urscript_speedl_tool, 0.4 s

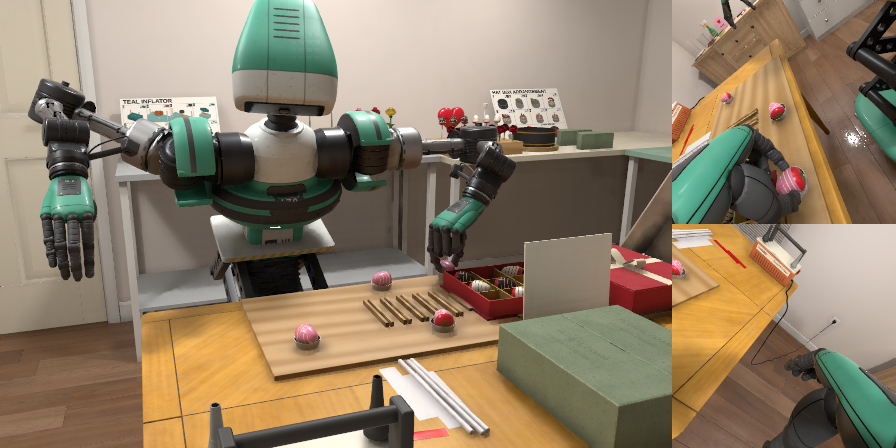R -409 301 931, 0 100 0, 34 0 -94, 96, tips 15 -12 123, 21 106 124, 4 106 125, -13 107 122, -28 104 102. L 222 391 1170, 0 100 0, 88 0 47, 14, tips 15 -26 124, 15 -67 125, 6 -43 71, -10 -40 63, -21 -39 57. Base. Camera 435, 0 25 97, 100 1 0

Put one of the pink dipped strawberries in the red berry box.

speedl(in_tool([0.000, 0.000, 0.000, 0.00, 0.00, 0.00]), a=5) # right
rq_move(0) # right
set_thumb([0.000, 0.000, 0.000]) # right
set_index([0.000, 0.000, 0.000]) # right
set_middle([0.000, 0.000, 0.000]) # right
set_ring([0.000, 0.000, 0.000]) # right
set_little([0.000, 0.000, 0.000]) # right
speedl(in_tool([-0.127, 0.076, -0.099, 0.00, 0.00, -0.38]), a=5) # left
rq_move(255) # left
set_thumb([0.000, 0.000, 0.000]) # left
set_index([0.000, 0.002, -0.001]) # left
set_middle([0.000, 0.000, -0.009]) # left
set_ring([0.000, 0.000, -0.005]) # left
set_little([0.000, -0.003, -0.005]) # left
set_base([0.000, 0.000, 0.000])
